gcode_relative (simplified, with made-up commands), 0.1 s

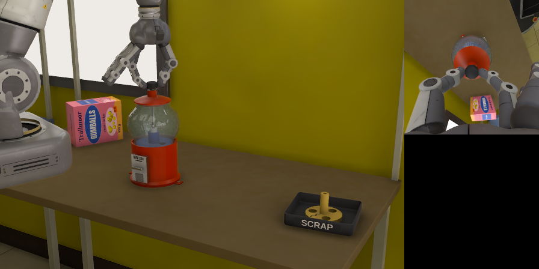R 534 199 296, 0 0 -100, -95 31 0, 28, tips 0 -26 176, 30 124 157, 0 25 179, -30 125 157. Camera -275 -1084 591, 58 76 -29, 79 -61 -1

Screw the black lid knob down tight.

G91 G1 X0.0 Y0.3 Z-0.1 A0.0 B0.0 C-1.0 S11.9
M100 (thumb) 0.0 7.9 -2.8
M100 (index) 0.0 -2.0 2.0
M100 (middle) 0.0 -11.0 -5.8
M100 (ring) 0.0 -2.0 2.0
